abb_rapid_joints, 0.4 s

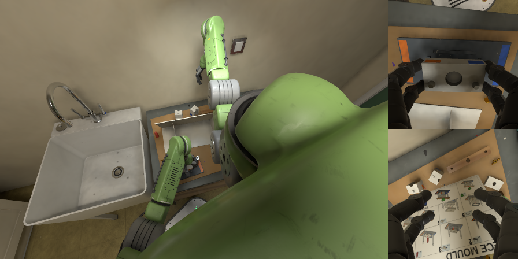R joints 39 32 63 15 125 142 -135, 512 -549 316, 0 0 -100, -76 -65 0, 62, tips 18 -39 146, 18 39 146, -18 38 146, -18 -39 147. L joints -59 -1 39 61 137 124 82, 303 -178 74, -1 0 -100, 41 91 0, 83, tips 18 51 147, 18 -49 147, -18 -49 147, -18 51 147. Torso joints 805. Base. Camera 84 -51 838, 39 -37 -84, -68 -73 0
T_ROB_R: MoveAbsJ [39.2,32.0,63.0,14.9,125.0,141.5,-135.2], vmax, fine, tool0;
T_ROB_R: g_MoveTo 61.6;
T_ROB_R: Set_thumb [18.4,-39.0,146.2];
T_ROB_R: Set_index [18.4,38.6,146.3];
T_ROB_R: Set_middle [-18.4,38.5,146.3];
T_ROB_R: Set_ring [-18.4,-39.0,146.5];
T_ROB_L: MoveAbsJ [-59.2,-1.2,39.2,61.3,137.2,123.6,82.3], vmax, fine, tool0;
T_ROB_L: g_MoveTo 83.3;
T_ROB_L: Set_thumb [18.4,50.7,147.2];
T_ROB_L: Set_index [18.4,-48.6,146.8];
T_ROB_L: Set_middle [-18.4,-48.8,147.2];
T_ROB_L: Set_ring [-18.4,50.6,146.8];
Set_torso [805.4];
Set_base [0.0,0.0,0.0];

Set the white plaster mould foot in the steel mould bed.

T_ROB_R: g_MoveTo 62.3;
T_ROB_R: Set_thumb [18.4,-39.2,146.2];
T_ROB_R: Set_index [18.4,38.8,146.3];
T_ROB_R: Set_middle [-18.4,38.8,146.4];
T_ROB_R: Set_ring [-18.4,-39.2,146.5];
T_ROB_L: MoveAbsJ [-59.0,-1.7,39.3,61.7,137.2,123.6,82.0], vmax, fine, tool0;
T_ROB_L: g_MoveTo 68.3;
T_ROB_L: Set_thumb [18.4,21.7,144.1];
T_ROB_L: Set_index [18.4,-4.7,137.9];
T_ROB_L: Set_middle [-18.4,-6.1,139.2];
T_ROB_L: Set_ring [-18.4,4.7,137.8];
Set_base [0.0,-0.2,0.0];
